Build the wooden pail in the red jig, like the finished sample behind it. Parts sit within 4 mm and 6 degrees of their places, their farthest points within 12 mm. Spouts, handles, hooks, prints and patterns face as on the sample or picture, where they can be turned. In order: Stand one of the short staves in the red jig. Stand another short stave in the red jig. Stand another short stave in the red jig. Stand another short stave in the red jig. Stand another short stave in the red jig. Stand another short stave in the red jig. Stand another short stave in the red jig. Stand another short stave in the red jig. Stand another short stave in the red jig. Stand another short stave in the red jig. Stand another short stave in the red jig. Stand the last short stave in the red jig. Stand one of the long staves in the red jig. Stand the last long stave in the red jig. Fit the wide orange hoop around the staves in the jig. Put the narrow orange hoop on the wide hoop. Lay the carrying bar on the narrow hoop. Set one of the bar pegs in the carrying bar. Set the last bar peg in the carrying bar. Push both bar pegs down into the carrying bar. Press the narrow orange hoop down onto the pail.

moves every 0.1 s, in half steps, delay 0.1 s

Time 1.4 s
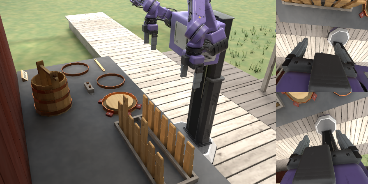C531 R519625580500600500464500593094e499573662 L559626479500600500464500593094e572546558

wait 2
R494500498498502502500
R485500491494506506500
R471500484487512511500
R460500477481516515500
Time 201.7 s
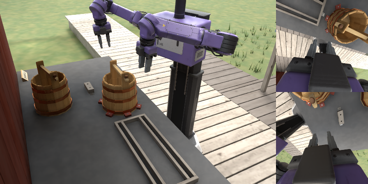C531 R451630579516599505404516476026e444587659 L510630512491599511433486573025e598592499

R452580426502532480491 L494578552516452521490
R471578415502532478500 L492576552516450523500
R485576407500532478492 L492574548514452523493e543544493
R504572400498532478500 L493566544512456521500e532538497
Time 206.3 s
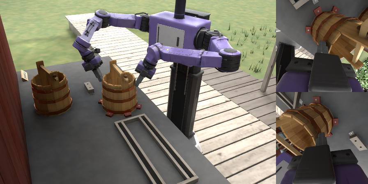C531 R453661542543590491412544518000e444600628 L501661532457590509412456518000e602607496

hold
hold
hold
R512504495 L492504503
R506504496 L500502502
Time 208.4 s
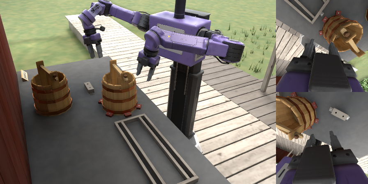C531 R446635578514598489419518556061e445588666 L511635511486598511420482557062e602595498

R577428560517532517500 L510432445485532481500
R584434549517530517507 L510438449485528483506e469464514
R583444537515528513500 L509448457487524487500e475476510
R576456524513522511500 L509458465489520489500
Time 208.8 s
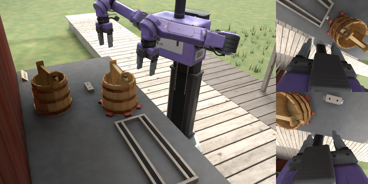C531 R461623587503600496429505571068e450580672 L512624502497600504430495571068e596588500

R557468515509516507500 L504468474491514493500
R539480509508510505500 L503478482494510496500
L501490490496504498500
R508496503502502500503 L500496496498502498503
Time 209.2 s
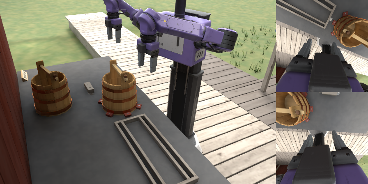C531 R467620588500600500434500575068e453573670 L513620499500600501434499575068e595585502

R502500500
R500500500
L500500500
hold
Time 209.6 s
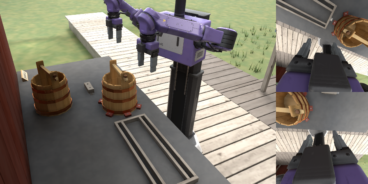C531 R468620588500600500434500575071e453573670 L513620499500600500434500575071e594585502

hold
hold
hold
hold
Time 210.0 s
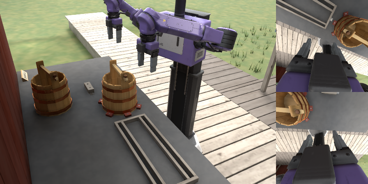C531 R468620588500600500434500575071e453573670 L513620499500600500434500575071e594585502

hold
hold
hold
hold
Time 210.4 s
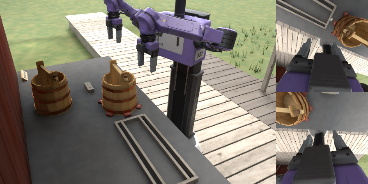C531 R468620588500600500434500575071e453573670 L513620499500600500434500575071e594585502

done
